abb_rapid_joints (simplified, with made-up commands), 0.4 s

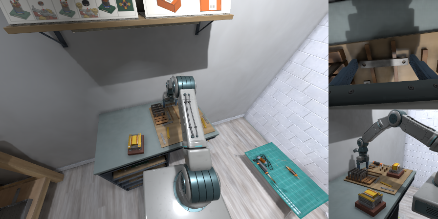R joints 4 60 2 68 -2 51 -8, 706 -37 30, 0 0 -100, 10 -100 0, 104. Torso joints 588. Base. Camera 2 137 749, 67 -11 -73, -17 -99 0
MoveAbsJ [4.4,60.5,1.8,68.3,-1.6,51.0,-8.1], v10, fine, tool0;
g_MoveTo 103.7;
Set_torso [588.1];
Set_base [0.0,0.0,0.0];

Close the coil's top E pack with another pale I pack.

MoveAbsJ [4.4,60.4,1.8,68.3,-1.6,51.1,-8.1], v10, fine, tool0;
g_MoveTo 93.7;
